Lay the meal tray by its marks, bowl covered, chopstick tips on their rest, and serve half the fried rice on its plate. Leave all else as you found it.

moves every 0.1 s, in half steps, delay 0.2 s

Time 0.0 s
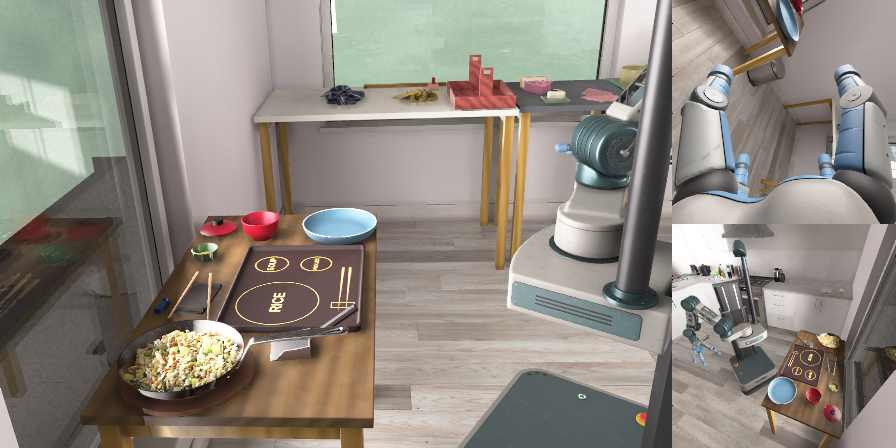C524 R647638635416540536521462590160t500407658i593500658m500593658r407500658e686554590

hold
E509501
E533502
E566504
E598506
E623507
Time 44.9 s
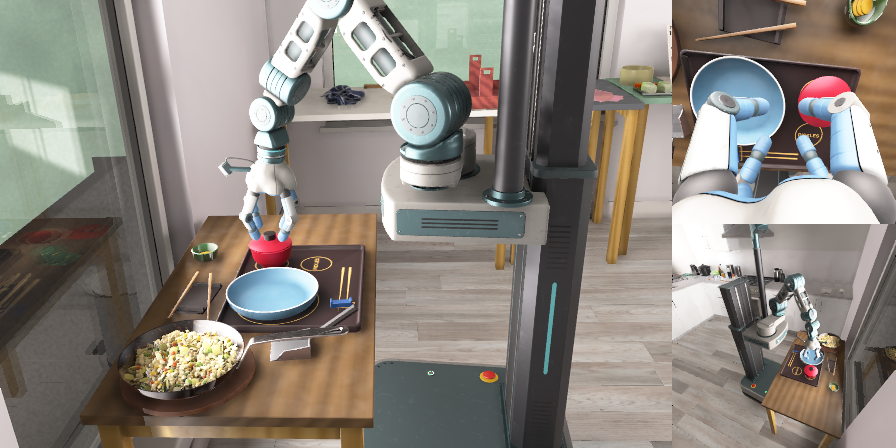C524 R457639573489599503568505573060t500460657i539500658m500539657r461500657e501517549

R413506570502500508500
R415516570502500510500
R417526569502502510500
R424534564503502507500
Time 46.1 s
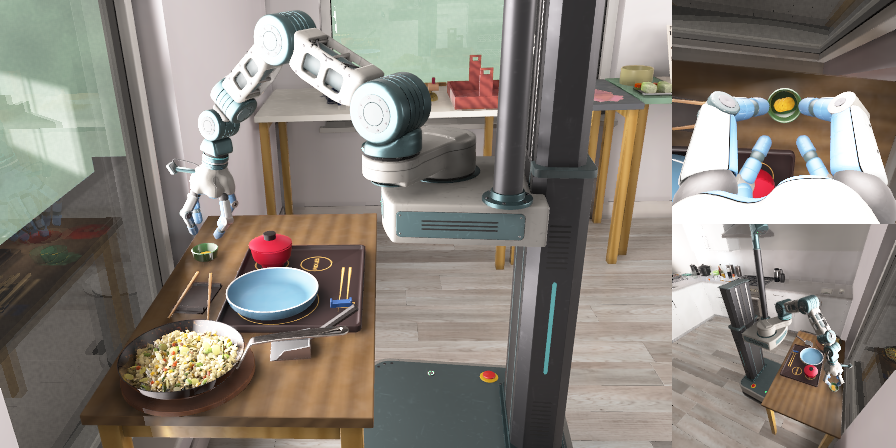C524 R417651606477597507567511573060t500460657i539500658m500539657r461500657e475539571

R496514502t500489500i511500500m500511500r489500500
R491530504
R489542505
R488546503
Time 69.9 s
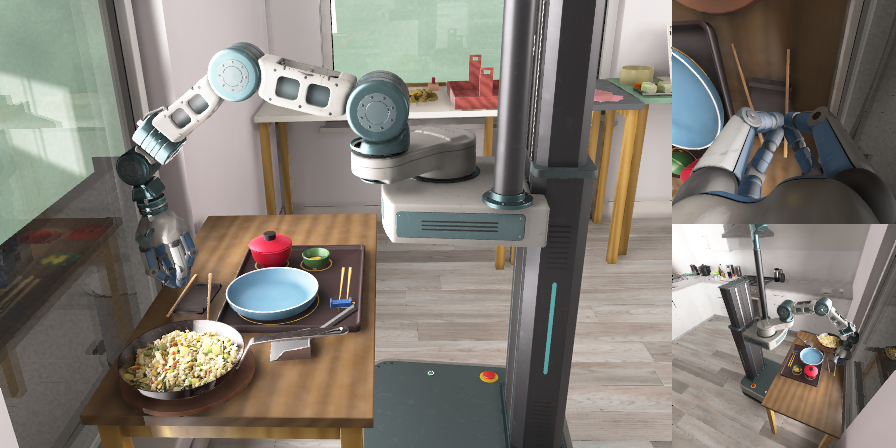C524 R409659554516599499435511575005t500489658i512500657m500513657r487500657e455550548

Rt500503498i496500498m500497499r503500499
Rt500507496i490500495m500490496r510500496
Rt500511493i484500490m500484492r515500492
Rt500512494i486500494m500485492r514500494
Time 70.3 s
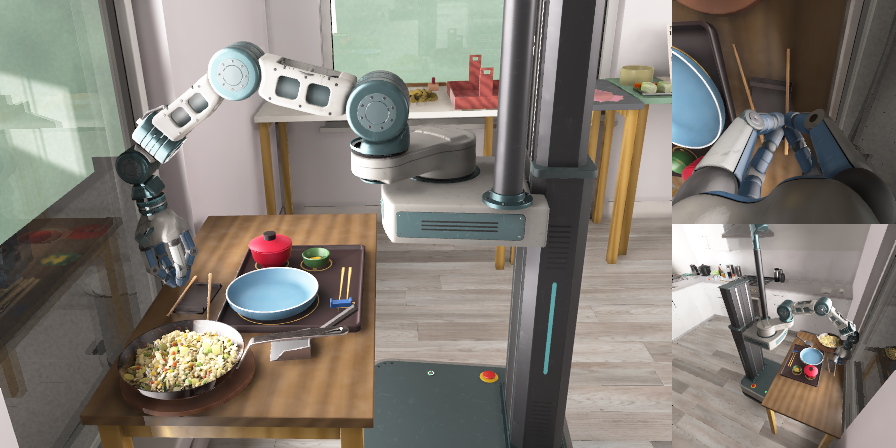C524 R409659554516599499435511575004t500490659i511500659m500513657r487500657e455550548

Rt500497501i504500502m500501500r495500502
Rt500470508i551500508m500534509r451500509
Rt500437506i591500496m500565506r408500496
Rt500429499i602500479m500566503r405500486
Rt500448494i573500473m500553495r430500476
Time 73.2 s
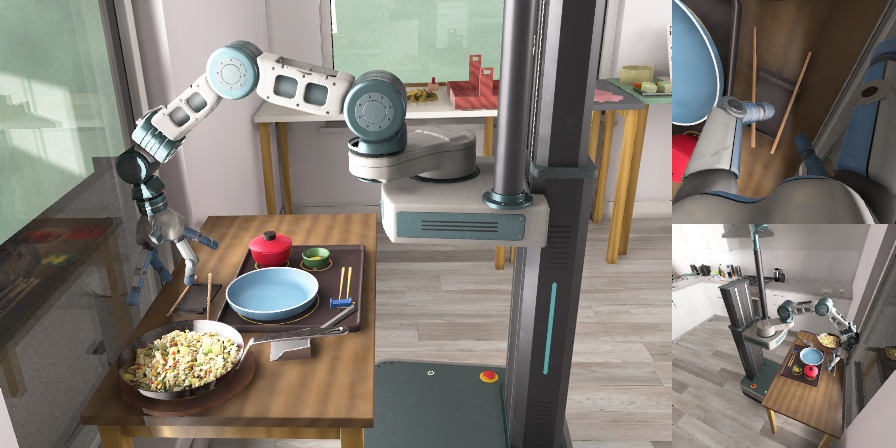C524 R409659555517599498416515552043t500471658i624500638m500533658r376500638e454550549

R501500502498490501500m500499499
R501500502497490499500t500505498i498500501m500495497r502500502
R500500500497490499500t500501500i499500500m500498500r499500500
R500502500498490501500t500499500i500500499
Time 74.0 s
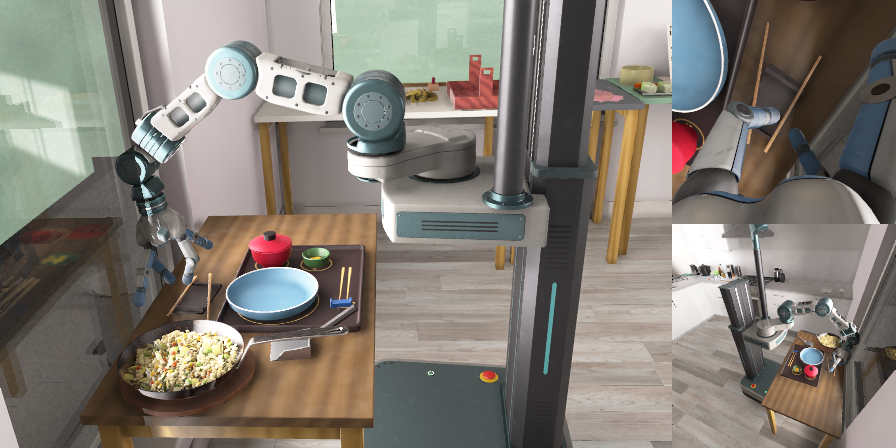C524 R409659555517598498409517538024t500479657i623500638m500522657r376500638e453550550

R500500500500490500500
R500500500497490499500
R499500503497490499500
R499500503498490501500
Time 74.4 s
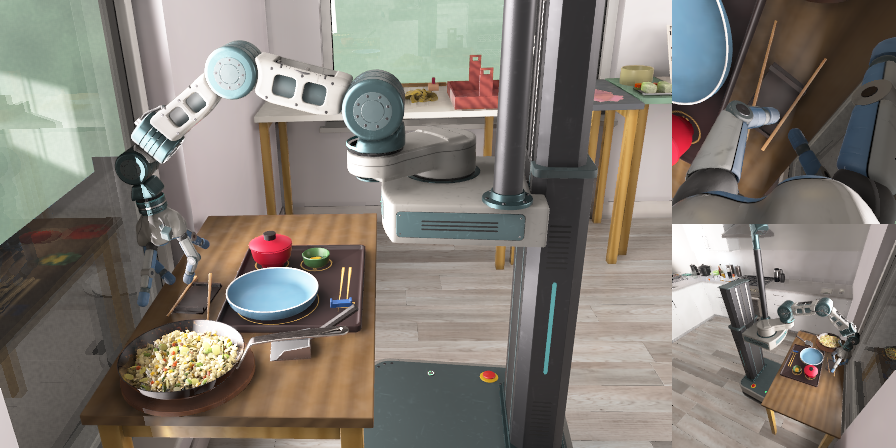C524 R409659555518598499407517531024t500479657i624500638m500522658r376500638e453550550

R500502500498490501500
R500502500497490499500
R500500500497490499500
R501500502498492501500
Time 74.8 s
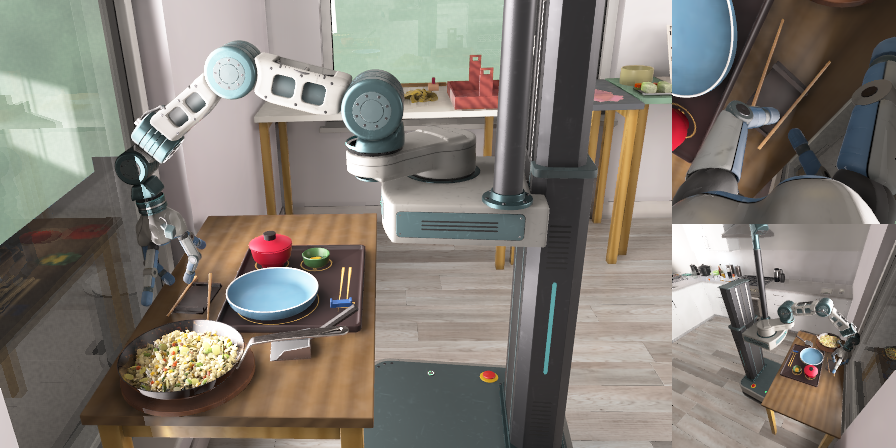C524 R409660556518598498405518524024t500479657i624500638m500522658r376500638e453550550

R501500502498492501500
R501500502499490498500
R500500500499490498500
R500500500498490501500
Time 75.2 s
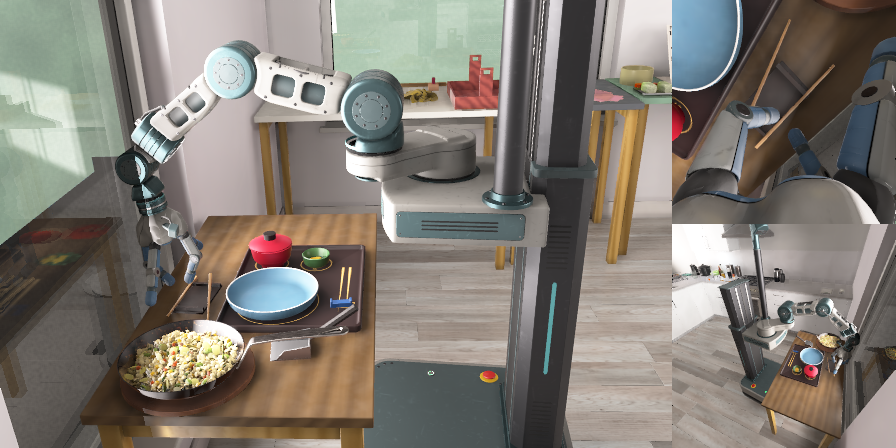C524 R409660556518598498403518518024t500479657i624500638m500522658r376500638e452550551

R501500502498490501500
R499500503498492501500
hold
R500500500500498500500
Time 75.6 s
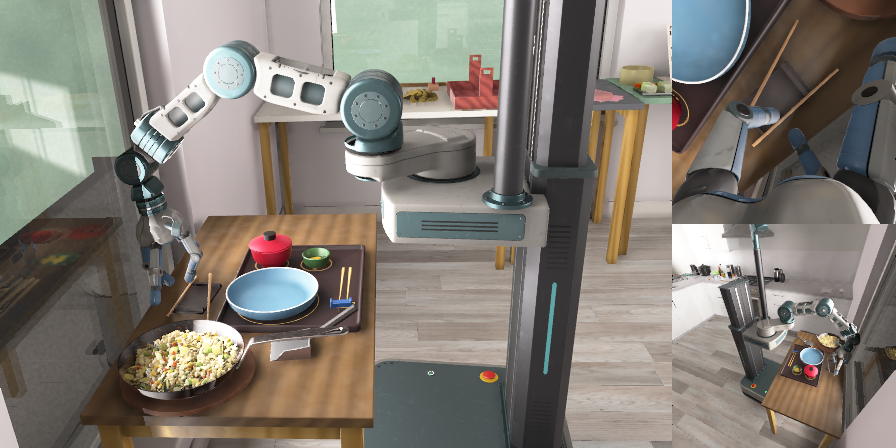C524 R409660556519598498402519510024t500479657i624500638m500522658r376500638e452550551

hold
hold
R502512499500500504500m500498500
R503524501500500509500t500504498i498500502m500494497r502500502
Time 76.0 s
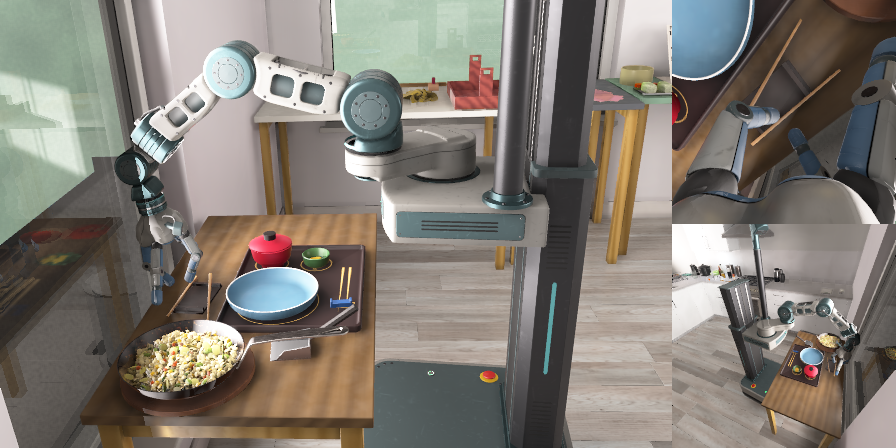C524 R409660556519598498402519508024t500479657i624500638m500522658r376500638e452550551

R503530501501500511500t500500501i499500500m500499500r501500500
R501530502t500503499i499500501m500496498r501500501
R501528502502500504500t500504498i496500504m500493497r504500504
R501524502t500500501i501500499m500501501r499500499
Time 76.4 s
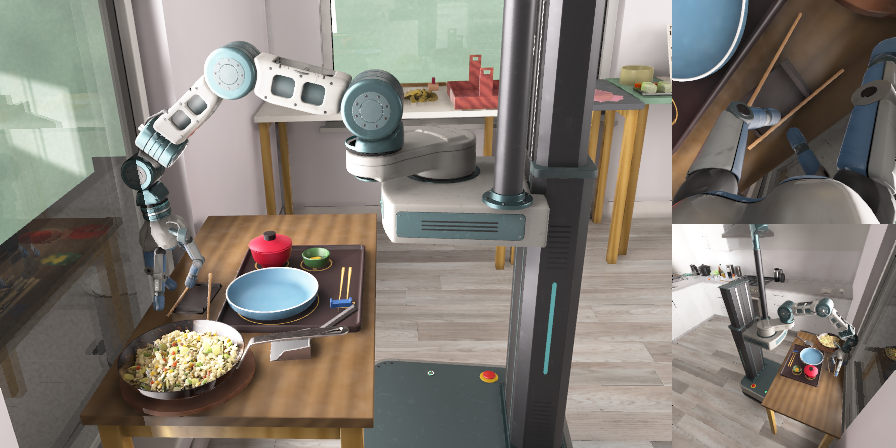C524 R409664556514599498401514508019t500481656i623500639m500518656r377500639e453550551

R500514500t500498501
R500506500
hold
hold
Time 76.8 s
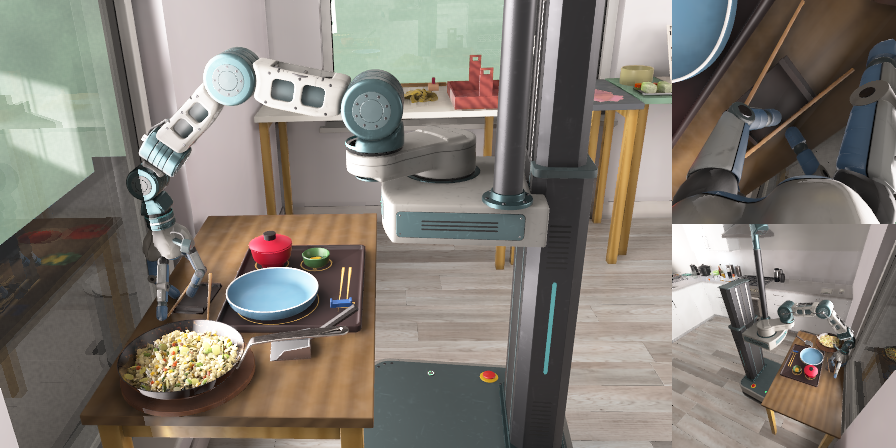C524 R409669556512599499401512508017t500481657i623500639m500517656r377500639e452553551

Rt500505500m500495500
hold
hold
Rt500505500m500495500
Rt500505500m500495500
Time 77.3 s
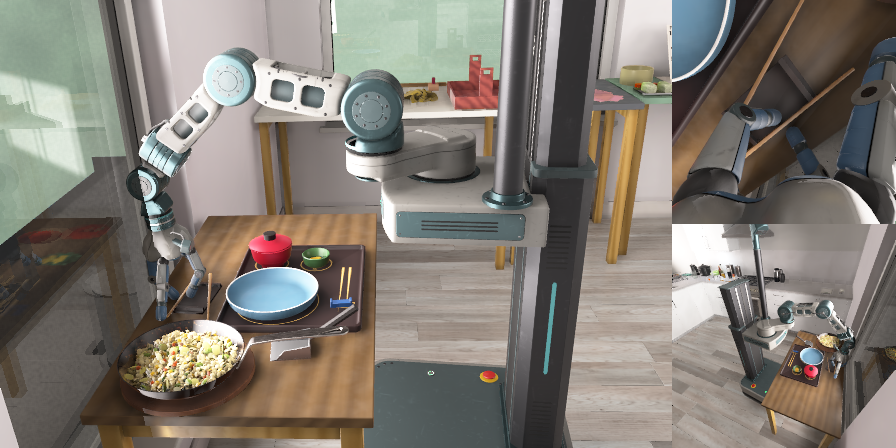C524 R409669556512599499401512508014t500483657i624500638m500516657r376500638e452553551

Rt500505500m500495500
Rt500505500m500495500
Rt500505500m500497500
Rt500503498m500496497
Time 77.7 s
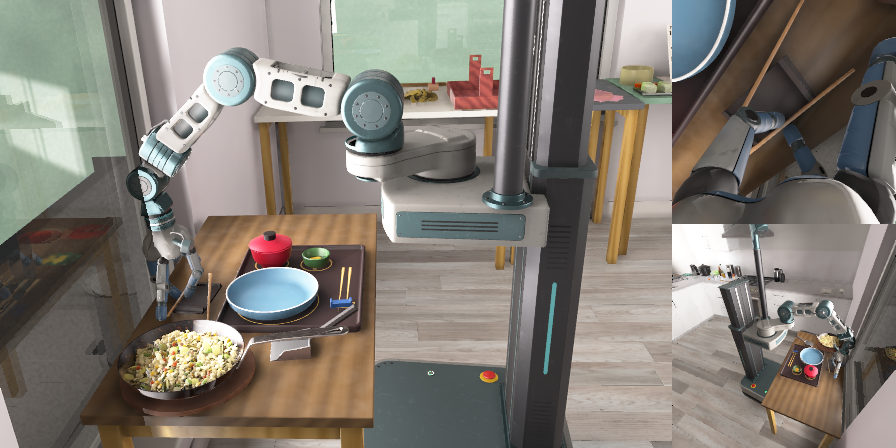C524 R409669556512599499401512508004t500488658i624500638m500511658r376500638e452553551

Rt500505496i497500503m500491494r503500503
Ri493500506m500490494r507500506
Rt500506497i493500506m500490495r507500506
Ri493500506r507500506
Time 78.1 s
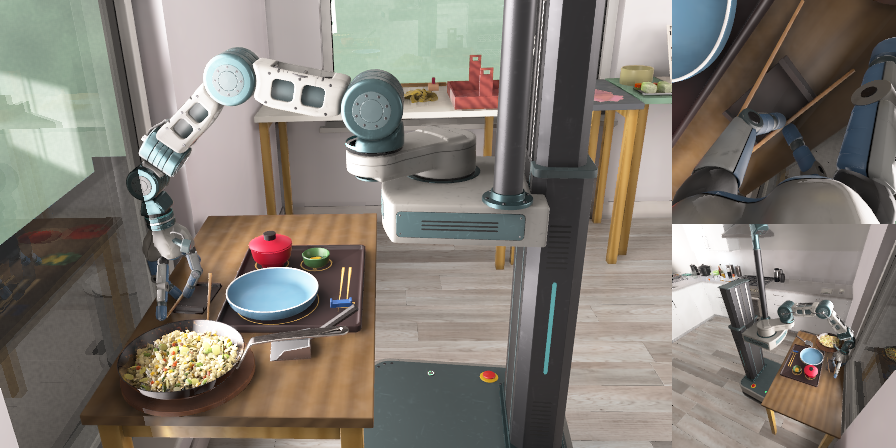C524 R409669556512599499401512508001t500490657i624500639m500510657r376500638e452553551

Ri493500505r507500505
Ri493500505r507500505
Ri493500505r507500505
R500496500i493500505r507500505
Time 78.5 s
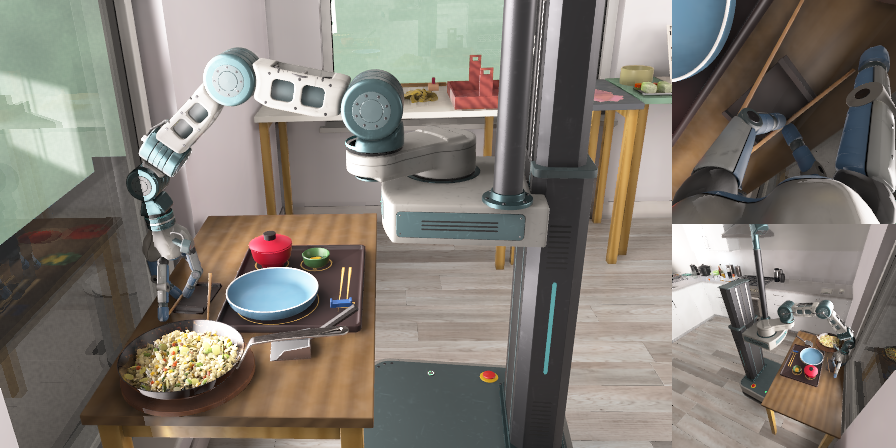C524 R409669556512599499401512508000t500490657i615500646m500510657r385500645e452553551

R500490500i493500505r507500505
R500484500i496500503r504500503e506496495
R500482500i500500499r500500499
R500480500i503500498r497500498
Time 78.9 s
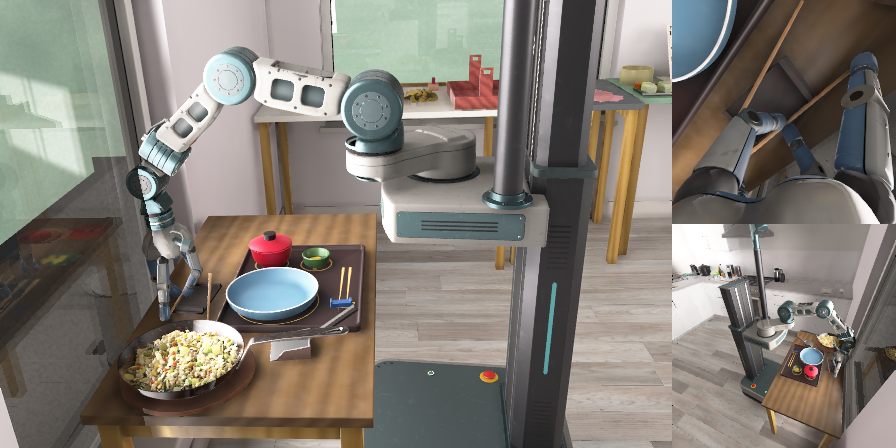C524 R409668556512599499401512508000t500490657i608500651m500510657r393500651e452552551

R500482500
R500482500
R500482500
R500486500
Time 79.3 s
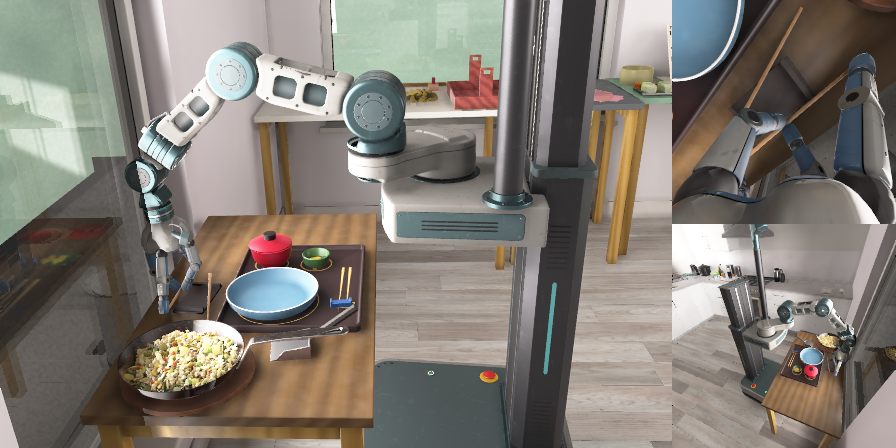C524 R409664556512599499401512508000t500490657i609500651m500510657r392500651e454550550

hold
hold
R500500500
hold
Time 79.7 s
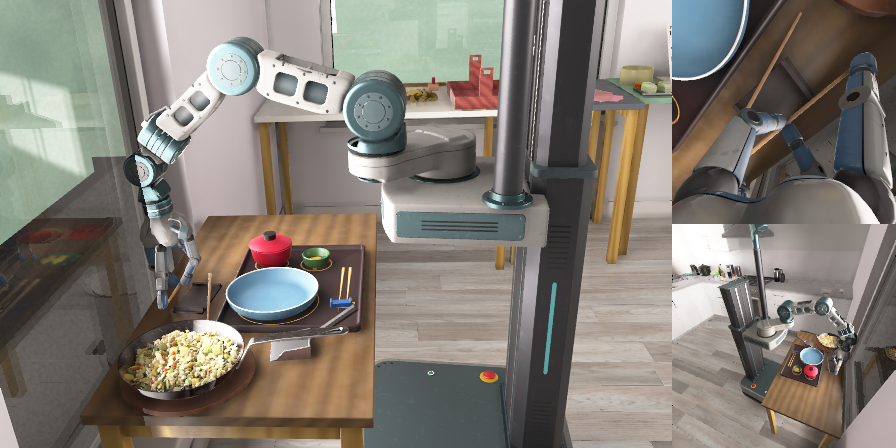C524 R409661556512599499401512508000t500490657i609500650m500510657r392500651e454548550

R503498501
R512488501
R525472502
R542452501
R558440502
R574438503499500498500
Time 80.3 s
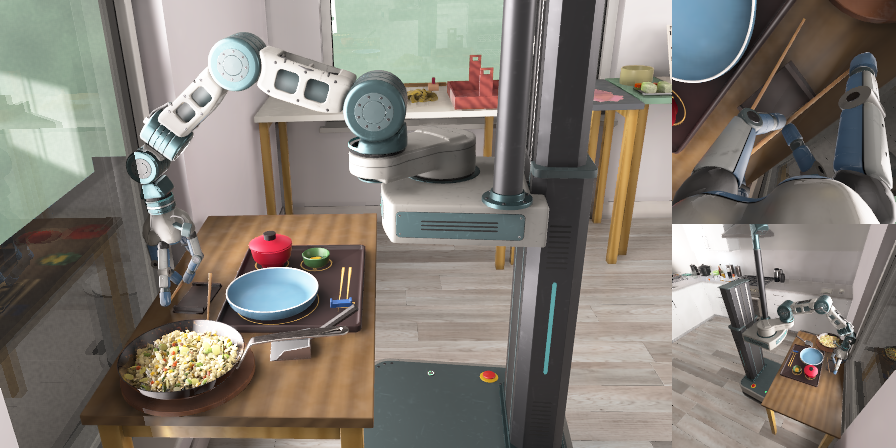C524 R412659556512599499401512508000t500490657i609500650m500510657r392500651e456545550

R588442504
R598454503
R607470504499502498500
R610486505497502499500
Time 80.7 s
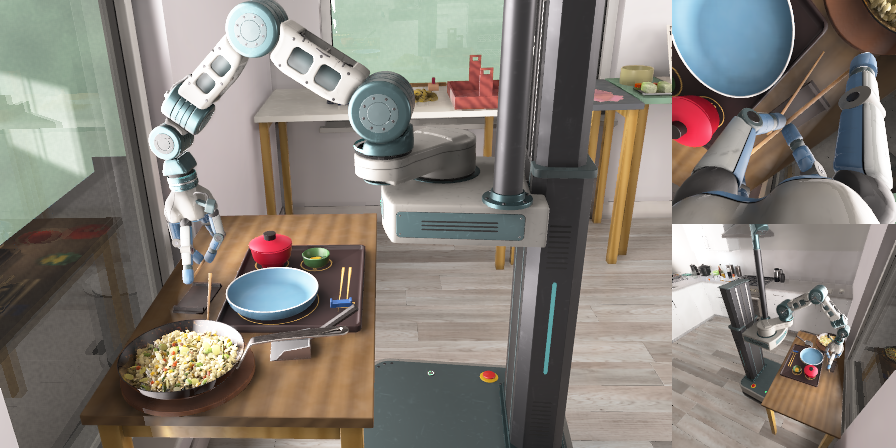C524 R426647557512599499401512508000t500490657i609500650m500510657r392500651e467529548

R610496505e562466496
R610500505
R612500504
R611500506499500498500
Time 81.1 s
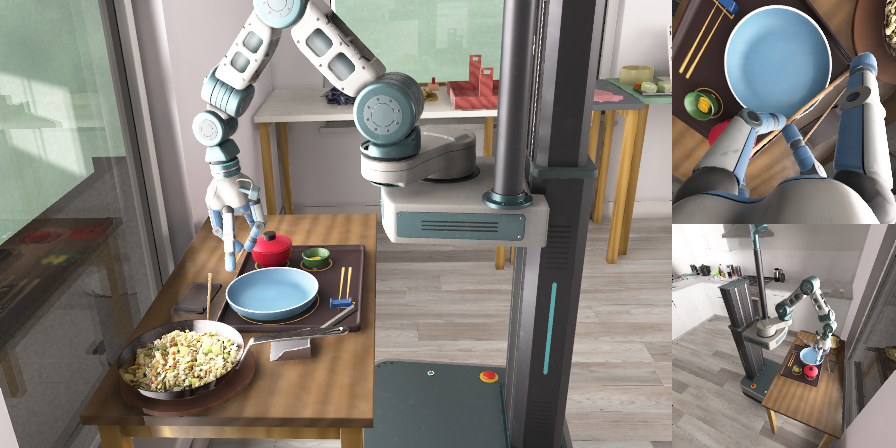C524 R449643558511599497401512508000t500490657i609500650m500510657r392500651e481519547

R610502505
R609514503e547492503
R605530503499502498500
R598548503
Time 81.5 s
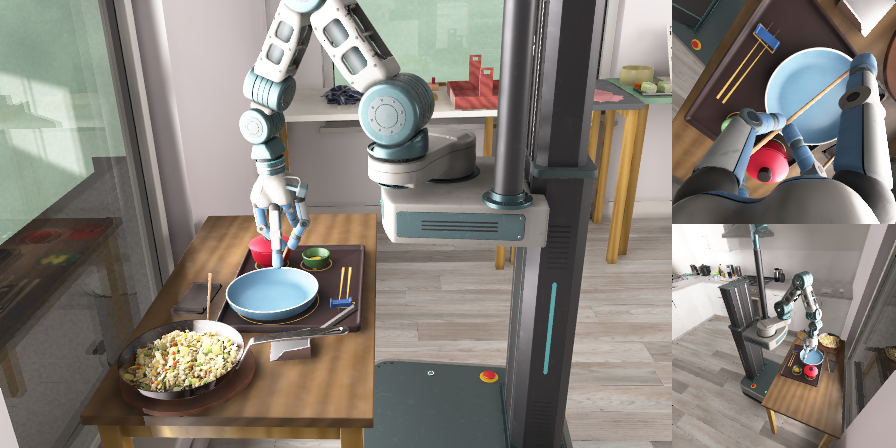C524 R472643559511599497401512508000t500490657i609500650m500510657r392500651e492513548

R586560505e528542522
R568562504499500498500e537552514
R555556501e516550521
R532548503e490540527
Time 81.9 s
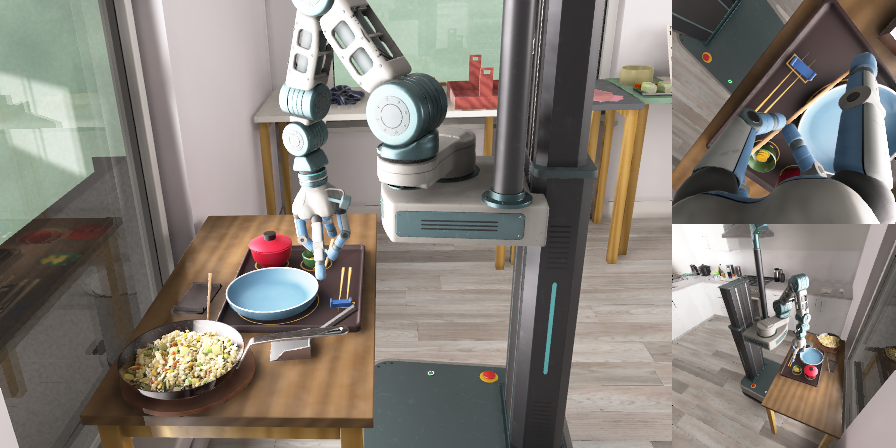C524 R492652559512599496401512509000t500490657i609500650m500510657r392500651e497517552

R516544501e485536520
R509536500e485532516
R503530501e482528515
R498518501e486516508
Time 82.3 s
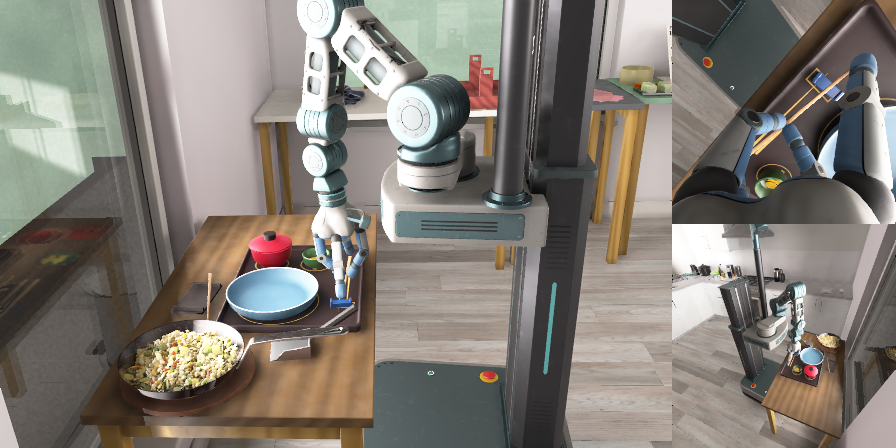C524 R500663560512599496401513509000t500490657i609500650m500510657r392500651e498527557

Re497506499
R500500500
hold
hold
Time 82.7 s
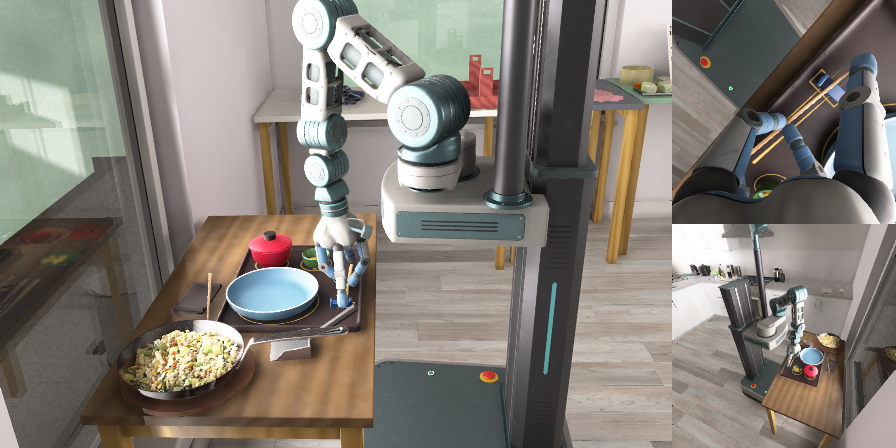C524 R500667560512599496401513509000t500490657i609500650m500510657r392500651e496531559

Rt500503499m500495498
Rt500499500m500499500
Rt500498500m500502500
Rt500496500m500504500
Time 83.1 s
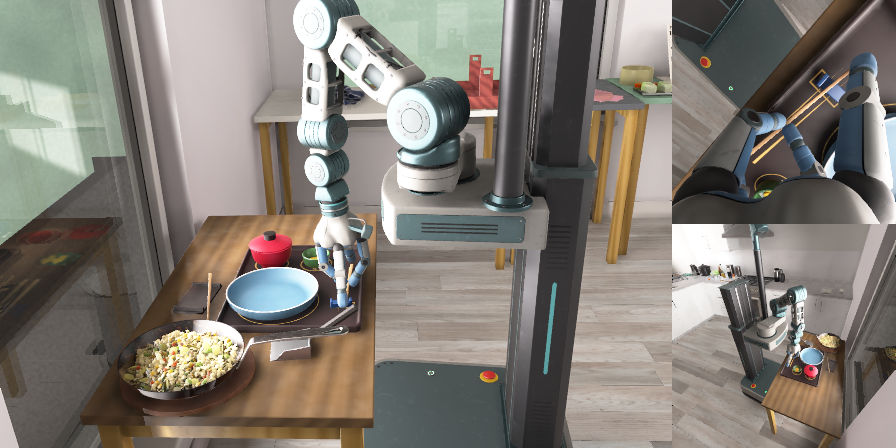C524 R501667560512599496401513509001t500490658i609500650m500510658r392500651e496531559

Rt500491499i504500497m500510499r496500497
Rt500492500i507500495r493500495
Ri510500492m500506500
Ri509500492r494500495
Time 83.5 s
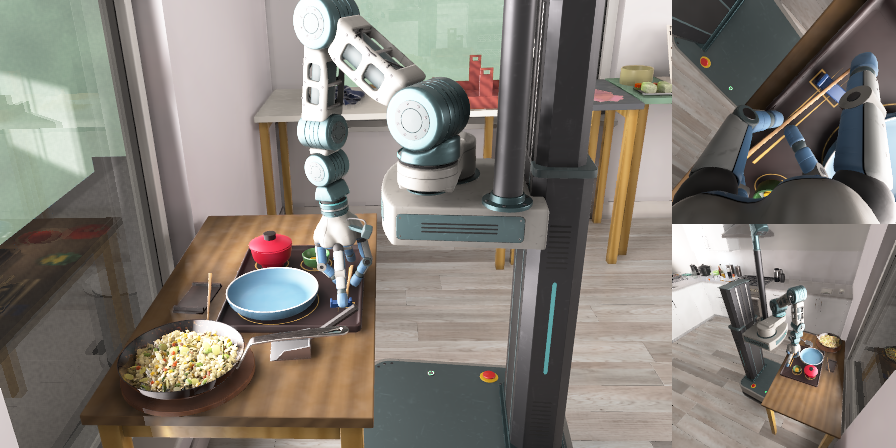C524 R500667560512599496401513509013t500483657i611500649m500516657r390500650e496531559

Ri508500493r494500495
Rr493500494
R500492500i504500497r493500494
R500476500
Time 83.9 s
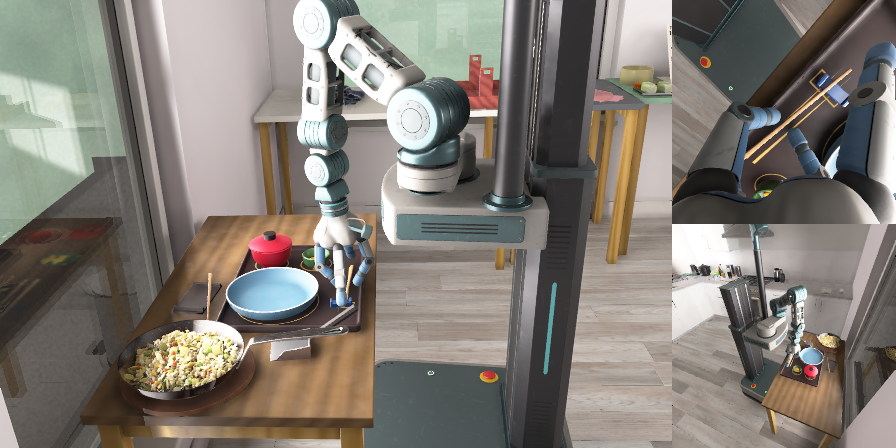C524 R500667560512599496401513509021t500480657i621500641m500520657r382500644e496531559

R493456499r497500497
R480442500501498502500e536454464
R458436499499496503500r499500499e543456454
R436434499499494503500
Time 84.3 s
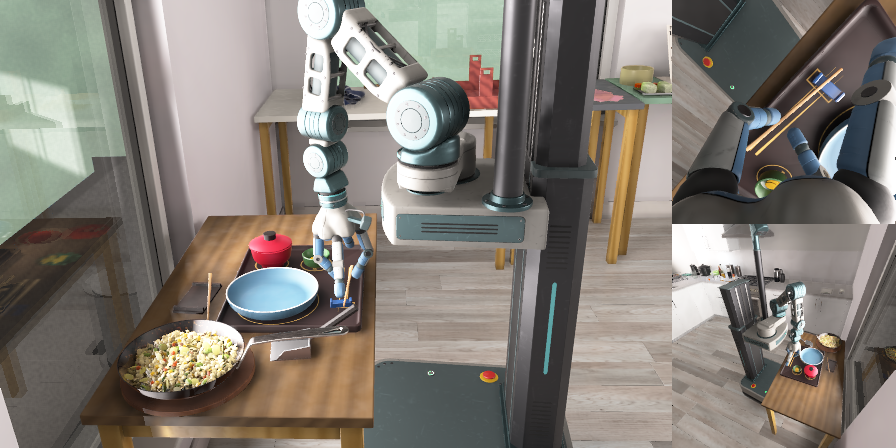C524 R499661560512599496401513509021t500480657i624500638m500520657r377500639e498526556

R416442499500492504500
R403452500502492504500
R396468499500490504500
R392484499500490504500
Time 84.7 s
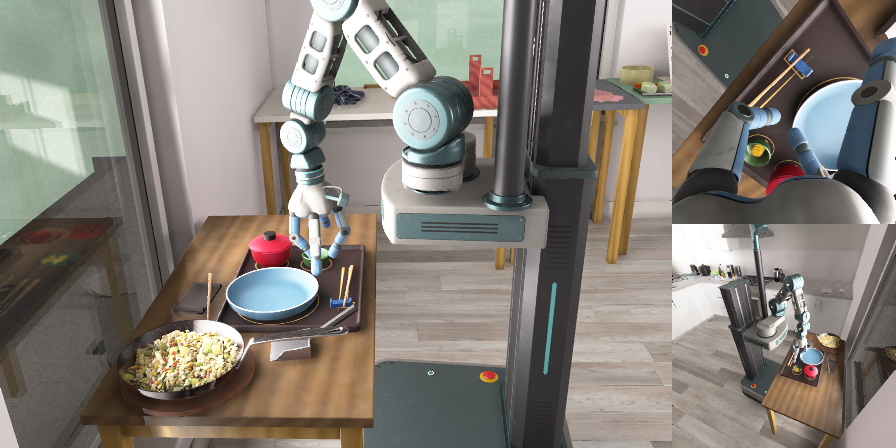C524 R485648559509599497401510504021t500480657i624500638m500520657r376500638e504518547

R392496499501490506500
R392500499501490506500
R392502499501490506500
R392506499501490506500
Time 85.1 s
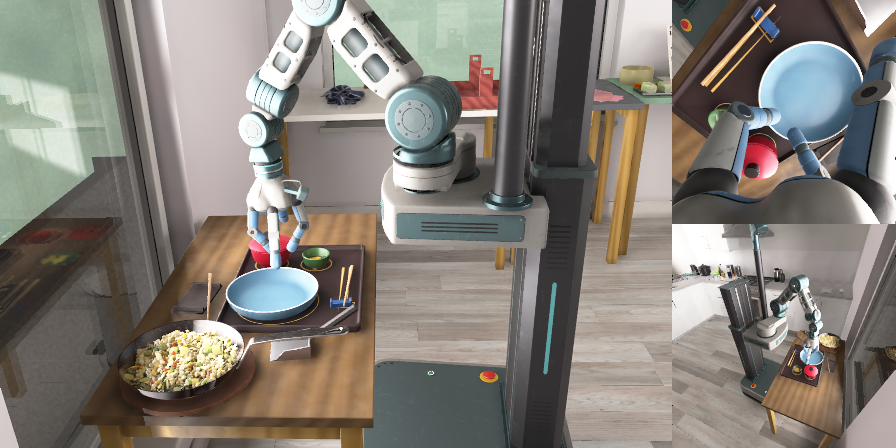C524 R463645559507600498400507497021t500480657i624500638m500520657r376500638e497519545

R395516497501490506500
R398532498501492506500
R410544500501492506500e443556506
R423550500502494505500
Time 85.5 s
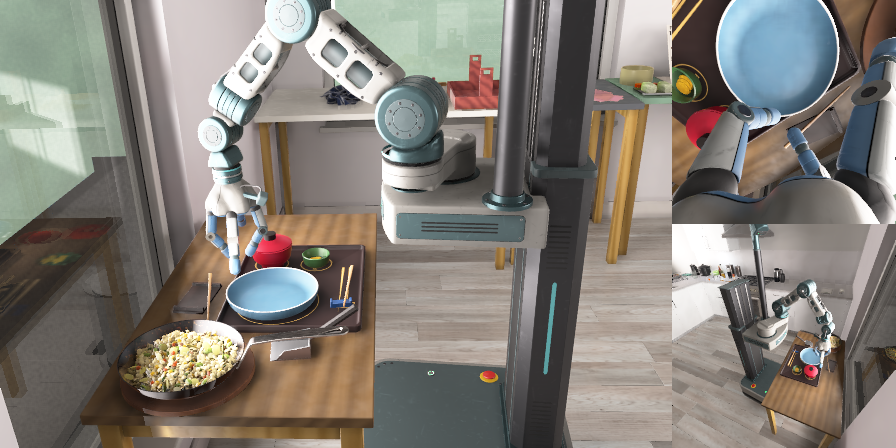C524 R441647559504600499401504490021t500480657i624500638m500520657r376500638e484526545

R443544500502494505500
R458534499
R476520500500498504500
R489508501
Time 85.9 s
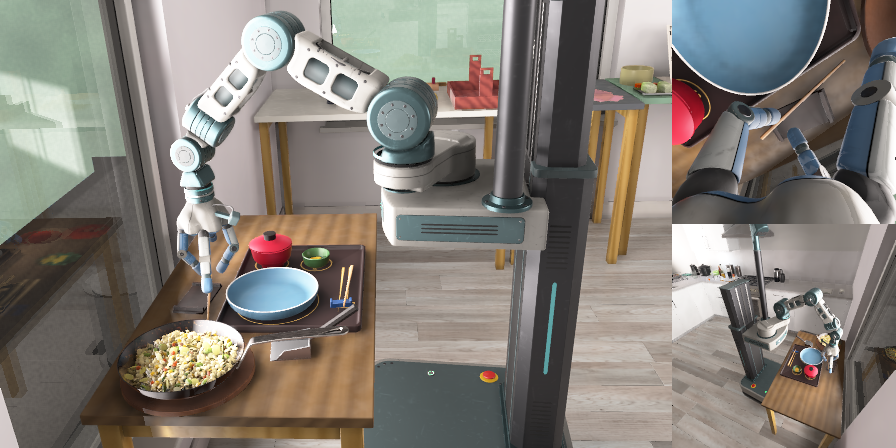C524 R426656558501600500401501485021t500480657i624500638m500520657r376500638e473537546

hold
R501500502500500500500
hold
hold
R502516499503500503500
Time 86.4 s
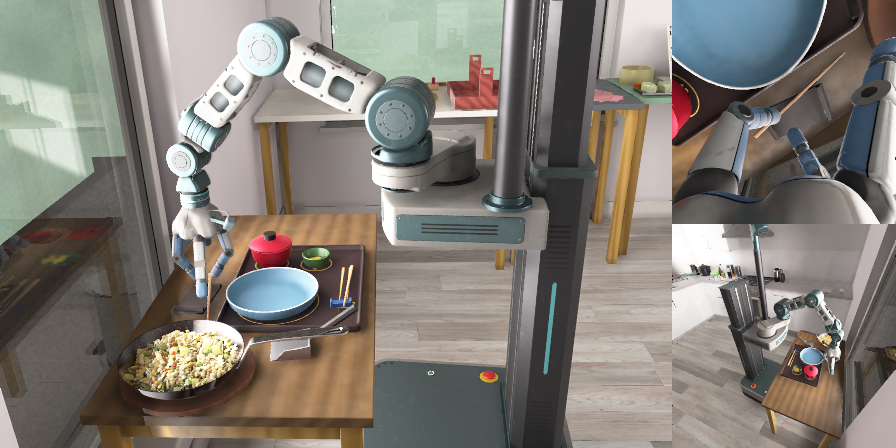C524 R423658559500600500401500485021t500480657i624500638m500520657r376500638e470540546

R502530499505500506500
R502536499505500506500
R500532500504500505500
R500530500
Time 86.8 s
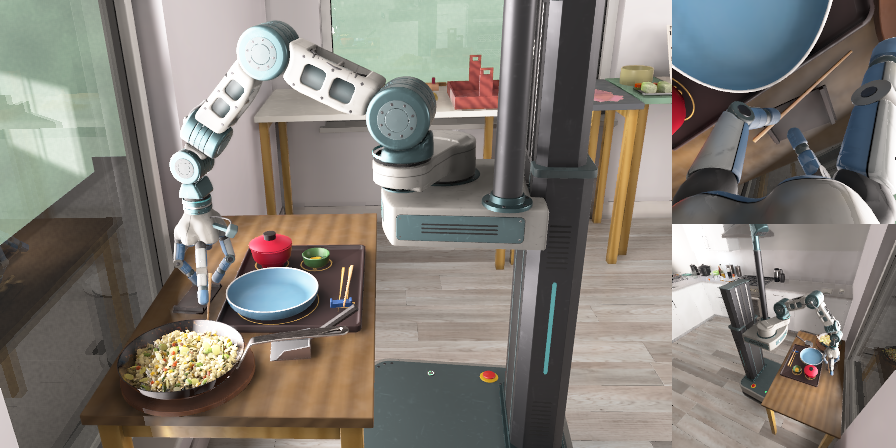C524 R423662559497600502401498485021t500480657i624500638m500520657r376500638e470541546

R500526500
R501516502
hold
hold
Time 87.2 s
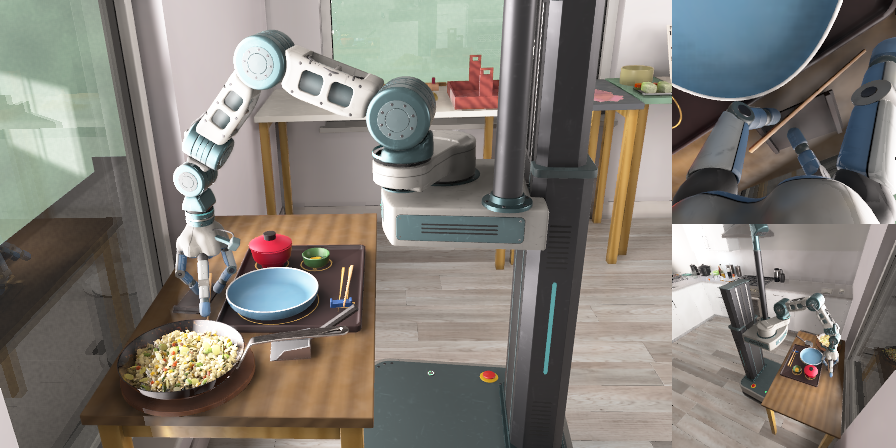C524 R423668559496600504401497485021t500480657i624500638m500520657r376500638e468545545

Rt500505500m500495500
hold
Rt500505500m500495500
Rt500505500m500495500
Rt500505500m500495500
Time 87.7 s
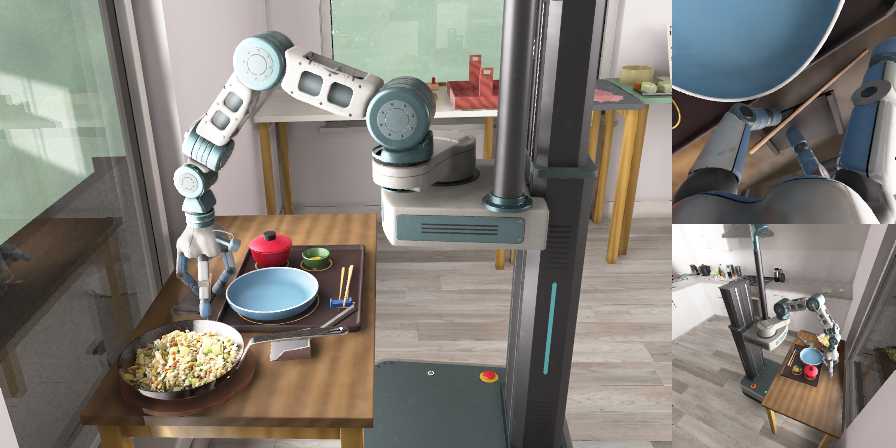C524 R423668559496600504401497485014t500483658i624500638m500517658r376500638e468545546

Rt500505500m500495500
Rt500505500m500495500
Rt500501500m500499500
Rt500503498i499500501m500494497r502500501
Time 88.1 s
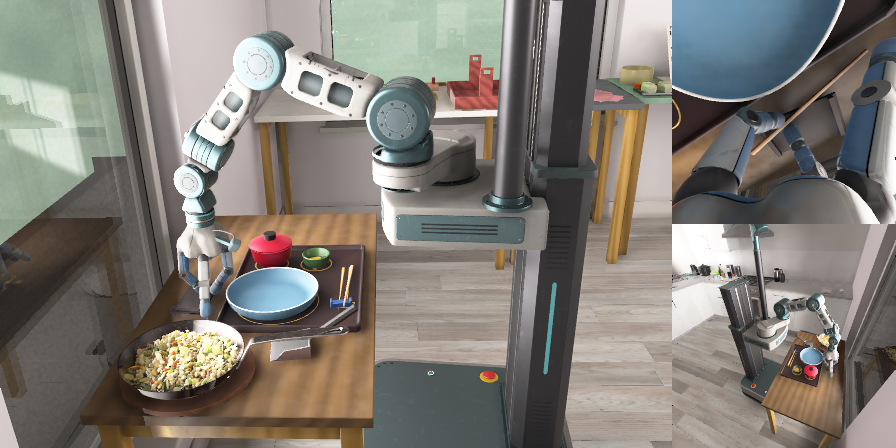C524 R423668559496600504401497485004t500489658i624500638m500512658r376500638e468545546

Rt500506496i496500504m500490494r507500506
Ri493500506
Rt500507497i493500506m500490495r507500505
Ri493500506r507500505
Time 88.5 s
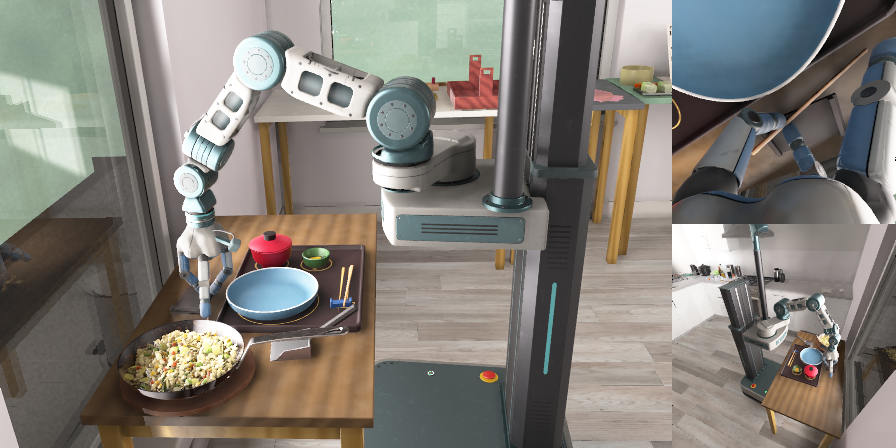C524 R423668559496600504401497485001t500490657i623500639m500510658r378500640e468545546

Rt500506497i493500505r507500505
Ri493500505r507500505
Ri494500504r507500505
R500494500i493500504r507500504
